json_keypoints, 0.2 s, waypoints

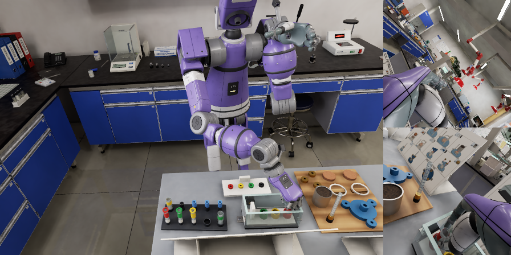R 600 16 930, 0 10 -100, 94 35 4, 10, tips 15 29 124, 15 64 125, 7 45 62, -10 43 55. L 456 3 1467, 68 -73 7, -73 -68 -4, 96, tips 15 12 123, 21 -106 124, 4 -106 125, -13 -107 122. Base. Camera 1079 -380 1670, -81 13 -58, 20 98 -7
{"right": {"points": [599.8, 4.2, 1049.1, 585.8, 10.5, 929.1, 614.3, 21.2, 930.2], "thumb": [14.7, 29.4, 124.1], "index": [15.3, 64.4, 125.3], "middle": [6.8, 45.2, 62.4], "ring": [-10.1, 42.8, 55.4]}, "left": {"points": [375.0, 91.6, 1458.6, 413.4, -35.9, 1465.2, 498.5, 42.8, 1469.6], "thumb": [15.1, 12.0, 123.1], "index": [21.1, -105.7, 124.2], "middle": [4.0, -106.2, 125.3], "ring": [-12.5, -106.9, 121.5]}, "base": [0.0, 0.0, 0.000]}

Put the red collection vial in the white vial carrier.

{"right": {"points": [599.8, 4.2, 1051.1, 585.0, 10.2, 931.1, 615.1, 21.5, 932.2], "thumb": [14.7, 27.3, 124.1], "index": [15.3, 65.8, 125.3], "middle": [6.9, 44.1, 64.4], "ring": [-10.1, 41.7, 57.5]}, "left": {"points": [374.7, 91.7, 1458.9, 413.1, -35.7, 1465.6, 498.2, 43.0, 1469.9]}, "base": [-0.2, -0.2, 0.000]}
